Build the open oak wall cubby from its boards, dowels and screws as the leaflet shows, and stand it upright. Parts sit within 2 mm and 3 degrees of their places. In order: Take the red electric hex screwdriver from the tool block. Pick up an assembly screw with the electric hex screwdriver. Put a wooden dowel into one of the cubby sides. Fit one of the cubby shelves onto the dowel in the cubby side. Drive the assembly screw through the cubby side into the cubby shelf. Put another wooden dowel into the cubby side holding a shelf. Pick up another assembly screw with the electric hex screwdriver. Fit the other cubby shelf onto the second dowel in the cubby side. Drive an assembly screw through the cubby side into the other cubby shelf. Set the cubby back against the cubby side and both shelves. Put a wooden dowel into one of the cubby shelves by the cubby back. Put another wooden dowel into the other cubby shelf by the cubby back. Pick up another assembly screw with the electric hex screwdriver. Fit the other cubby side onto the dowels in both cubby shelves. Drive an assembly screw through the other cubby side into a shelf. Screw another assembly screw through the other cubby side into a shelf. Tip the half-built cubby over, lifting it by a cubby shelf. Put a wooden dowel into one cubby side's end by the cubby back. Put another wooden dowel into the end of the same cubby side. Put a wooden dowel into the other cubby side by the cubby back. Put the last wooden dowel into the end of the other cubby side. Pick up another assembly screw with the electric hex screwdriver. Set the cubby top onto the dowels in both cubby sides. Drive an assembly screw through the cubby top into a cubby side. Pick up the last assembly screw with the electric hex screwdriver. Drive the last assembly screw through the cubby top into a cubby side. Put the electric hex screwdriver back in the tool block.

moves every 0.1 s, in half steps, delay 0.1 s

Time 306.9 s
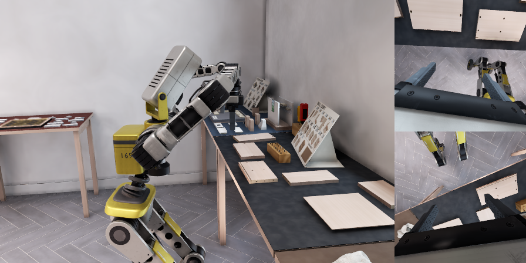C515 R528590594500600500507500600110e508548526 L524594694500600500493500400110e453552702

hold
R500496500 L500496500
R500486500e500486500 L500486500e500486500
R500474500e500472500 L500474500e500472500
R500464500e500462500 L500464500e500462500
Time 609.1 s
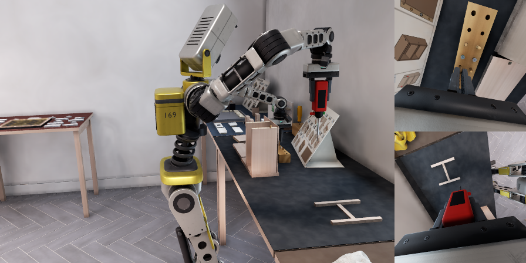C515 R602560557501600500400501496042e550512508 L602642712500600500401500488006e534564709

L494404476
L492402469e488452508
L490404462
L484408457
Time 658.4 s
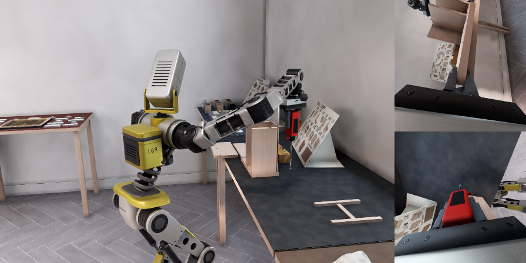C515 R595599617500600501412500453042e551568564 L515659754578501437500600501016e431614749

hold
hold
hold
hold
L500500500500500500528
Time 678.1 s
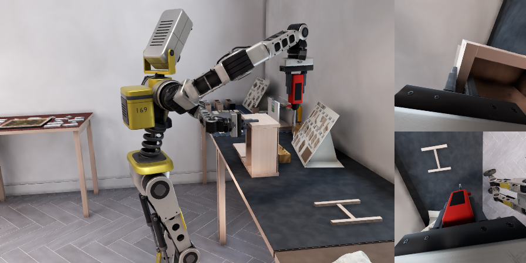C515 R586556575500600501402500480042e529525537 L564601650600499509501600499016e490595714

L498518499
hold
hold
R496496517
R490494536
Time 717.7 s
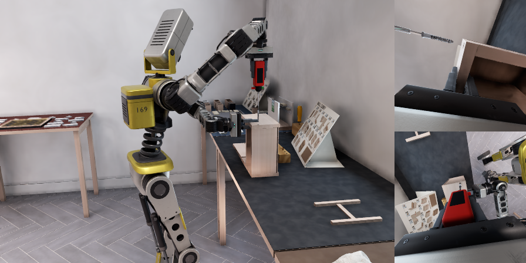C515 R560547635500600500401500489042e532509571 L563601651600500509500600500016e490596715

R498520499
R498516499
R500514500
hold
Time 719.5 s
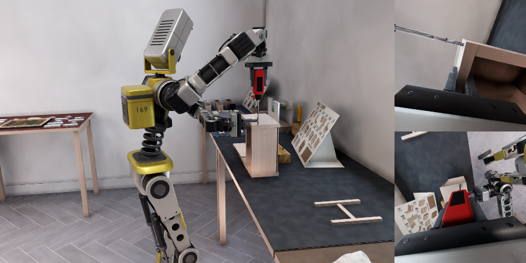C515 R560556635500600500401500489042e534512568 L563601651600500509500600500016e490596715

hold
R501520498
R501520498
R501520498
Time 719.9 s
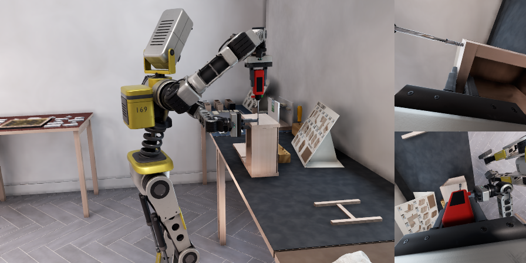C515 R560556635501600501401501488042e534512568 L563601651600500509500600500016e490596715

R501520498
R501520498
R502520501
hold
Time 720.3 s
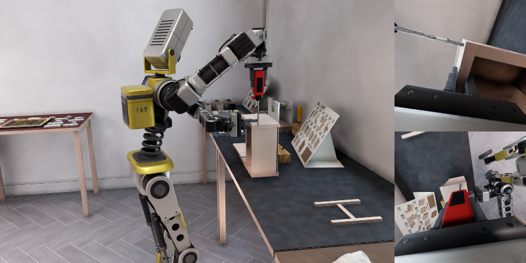C515 R560557635501600501401501488042e535512568 L563601651600500509500600500016e490596715

R500520500
hold
R501518498
R501518498
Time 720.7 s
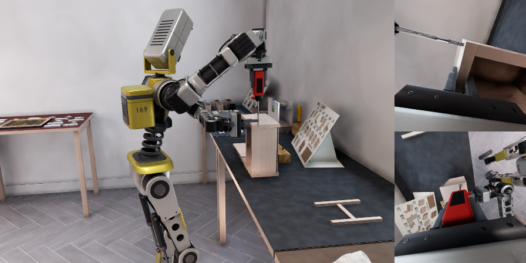C515 R560557635501600500401501488042e535512568 L563601651600500509500600500016e490596715

R501518498
R500520500
hold
R502520501
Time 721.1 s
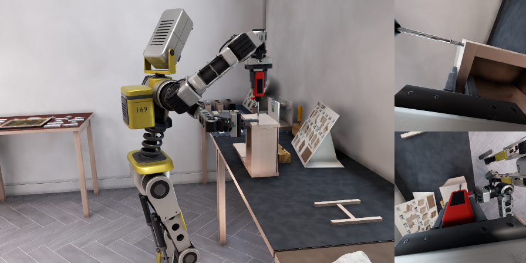C515 R560558635501600501401501487042e535512568 L563601651600500509500600500016e490596715

R503520500
R501520498
R501520498
R500520500
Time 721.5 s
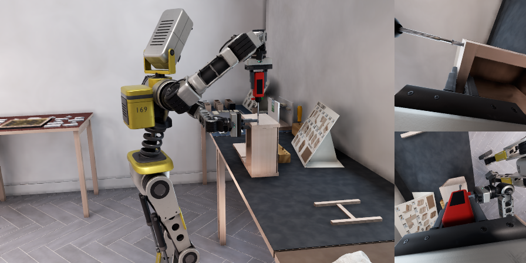C515 R560559635501600500401501487042e535513568 L563601651600500509500600500016e490596715

R502520501
R502520501
R501520498
R501520498
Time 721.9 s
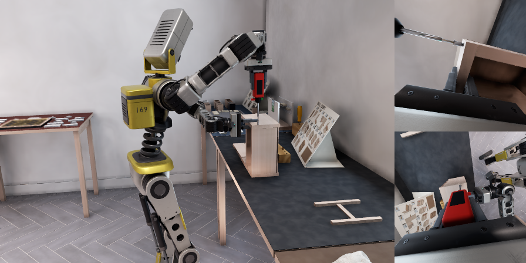C515 R560559635501600500401501487042e535513568 L563601651600500509500600500016e490596715

hold
R502520501
R500520500
R501520498
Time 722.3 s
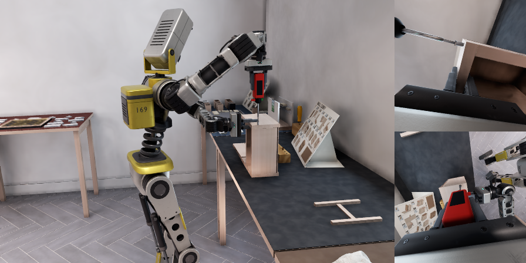C515 R560560635501600500401501486042e535513567 L563601651600500509500600500016e490596715

R501520498
R501522498
hold
R503522500
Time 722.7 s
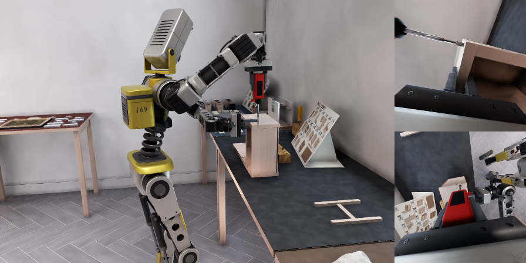C515 R560560635501600500401501486042e535513567 L563601651600500509500600500016e490596715

R503522500
R501522498
R500522500
R501522498
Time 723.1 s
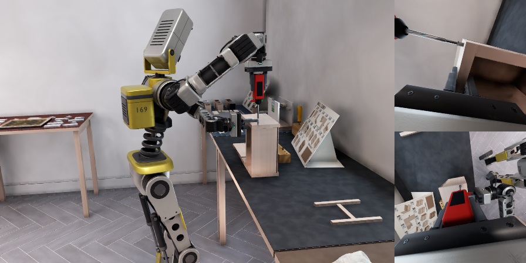C515 R560561635501600500401501486042e536513567 L563601651600500509500600500016e490596715

R503522500
R501522498
hold
R501522498
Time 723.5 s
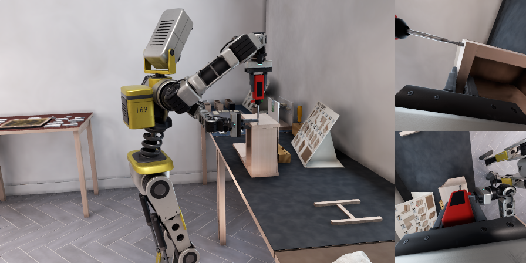C515 R560561635501600500401501486042e536513567 L563601651600500509500600500016e490596715

hold
R503522500
hold
hold
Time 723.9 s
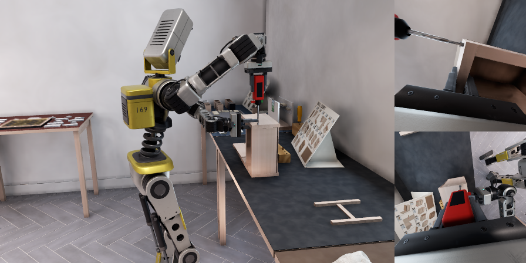C515 R560562635501600500401501485042e536514567 L563601651600500509500600500016e490596715

R501522498
hold
hold
R503522500
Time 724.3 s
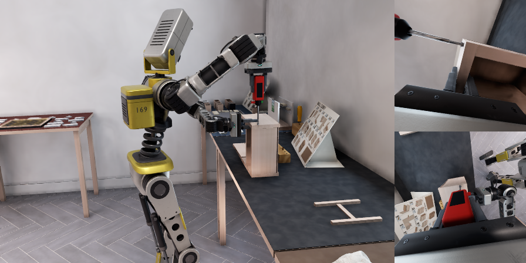C515 R560562635501600500401501485042e536514567 L563601651600500509500600500016e490596715

hold
R501522498
hold
hold
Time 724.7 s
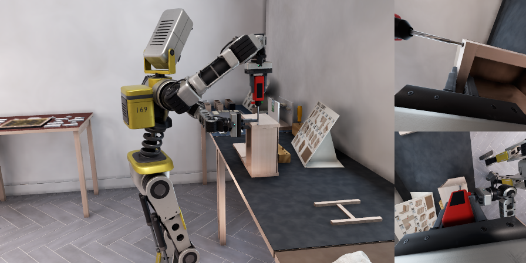C515 R560563635501600500401501485042e536514567 L563601651600500509500600500016e490596715

R503520500
R501522498
hold
hold
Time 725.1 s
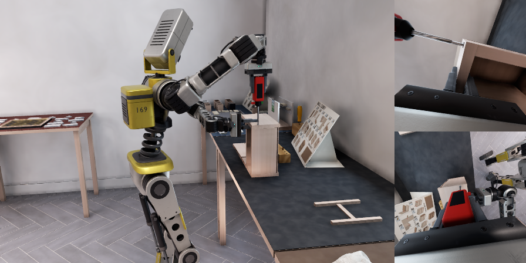C515 R560563635501600500401501485042e536514567 L563601650600500508500600500016e489596715

R503520500
hold
R500520500
R500522500
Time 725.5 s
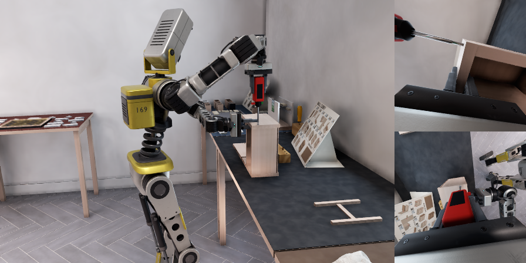C515 R560564635501600500401500484042e536514567 L564602650600500507500600500016e489596716

hold
hold
L502500501500500500500
hold
hold
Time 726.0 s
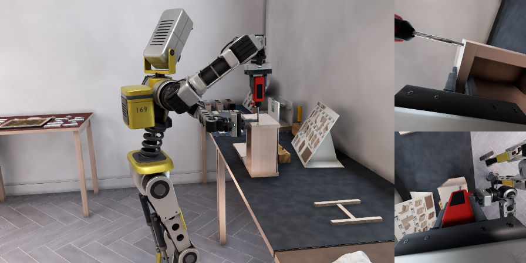C515 R560564635501600500401501484042e536514567 L564602650600500507500600500016e489595716

hold
L500500500500500500528
hold
hold
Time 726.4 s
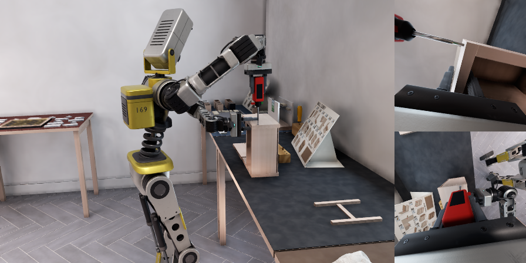C515 R560564635501600500401501484042e536514567 L563601650600500507500600500043e489595716

R503522500
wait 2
L497502500500498500500
L482502500499496502500
L463502497
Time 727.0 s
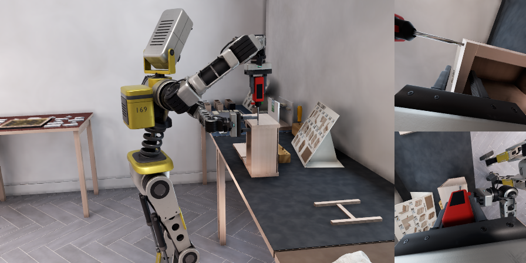C515 R560564635501600500401501484042e536514567 L562601650600500508500600500044e489596716

L447500497
L443500496
L453502496e493508499
L470502498
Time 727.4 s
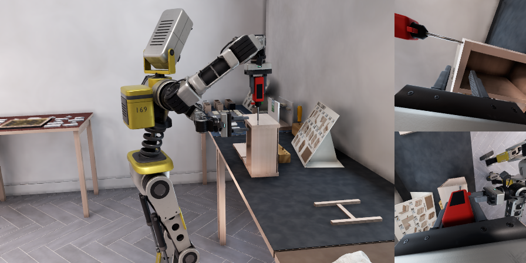C515 R560564635501600500401501484042e536514567 L551601649600501508500600500044e487599716

L487500500
hold
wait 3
L504502501
L506504500
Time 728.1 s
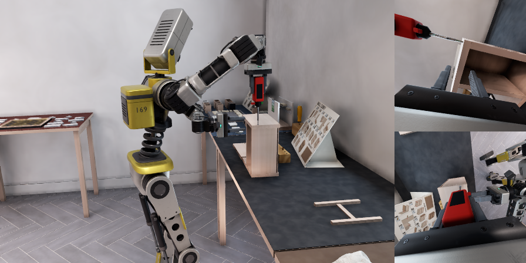C515 R560564635501600500401501485042e536514567 L548601649600500509500600500044e486599716

hold
hold
hold
R500496500502506501500 L499504510496498499500
R500472500500500500500 L494508519489496498500
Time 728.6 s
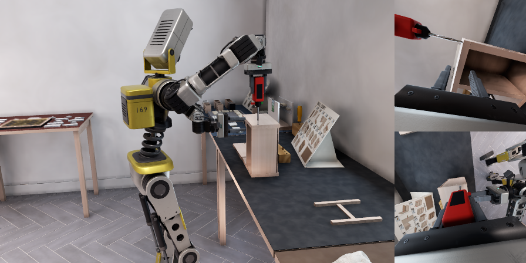C515 R560564635501600500401501485042e536514567 L548602649600500509500600500044e486600716

R497454500 L488512529479494497500
R497454500 L482514540471492496500
R500474500 L479518546467492495500
L481520547466492494500e462512526
